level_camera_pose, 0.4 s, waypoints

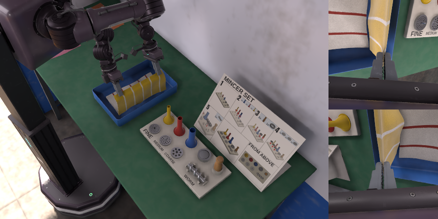R -41 1129 1068, 25 91 -33, -55 42 72, 2. L -216 1127 937, 25 91 -34, 55 -42 -72, 2. Base. Camera 1267, -1 80 60, 100 1 0
R490782517525591467445542572002 L446782484525591466555458428002 B500500500

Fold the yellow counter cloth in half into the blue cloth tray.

R487789521525591467445542572002 L443789489525591466555458428004
